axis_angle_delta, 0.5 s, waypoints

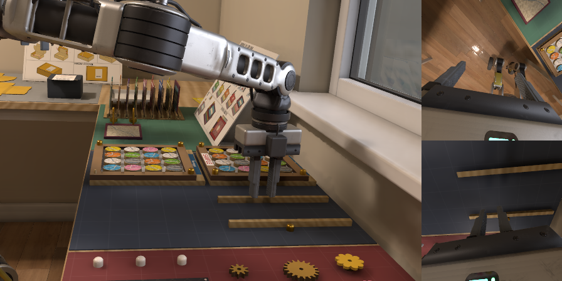R 434 -480 57, -1 -1 -100, 91 -42 -1, 24. L 324 240 249, 0 0 -100, 0 -100 0, 110. Base. Camera -228 -1014 384, 67 69 -27, 73 -68 7

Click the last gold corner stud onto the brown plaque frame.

right position: 0.7 -6.7 -2.3; rotation: 0.06 -0.10 -0.99 8.4
left position: 0.0 0.0 0.0
